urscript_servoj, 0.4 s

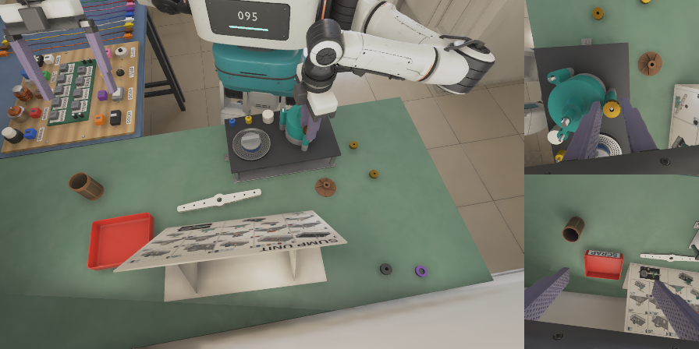R joints 151 75 -112 117 -72 91 -154, 418 -321 1124, 46 14 -88, -30 95 0, 128. L joints 95 50 -73 128 -74 104 -165, 330 186 972, 0 0 -100, 90 43 0, 32. Torso joints 304. Base. Camera 769 166 1572, -43 -11 -90, -18 98 -3
servoj([2.6340, 1.3099, -1.9492, 2.0349, -1.2513, 1.5800, -2.6956]) # right
rq_move(0) # right
servoj([1.6535, 0.8771, -1.2737, 2.2327, -1.2994, 1.8206, -2.8750]) # left
rq_move(192) # left
set_torso([0.304])
set_base([0.000, 0.000, 0.0000])

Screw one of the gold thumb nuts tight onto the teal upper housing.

servoj([2.6333, 1.3115, -1.9498, 2.0368, -1.2525, 1.5789, -2.6953]) # right
servoj([1.7108, 0.8884, -1.3405, 2.2336, -1.2858, 1.7802, -2.1951]) # left
set_base([0.000, 0.000, -0.0004])
